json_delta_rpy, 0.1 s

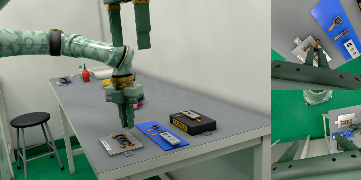R 408 -113 313, 0 0 -100, 0 100 0, 110. L 490 154 50, 1 -1 -100, 56 -83 1, 13. Camera 203 -592 344, 39 89 -23, 90 -42 -10

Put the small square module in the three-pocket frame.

{"left": {"position": {"x": -6.6, "y": -4.2, "z": 0.2}, "rotation": {"roll": 0.0, "pitch": 0.0, "yaw": -7.9}, "grip": 0.08}}
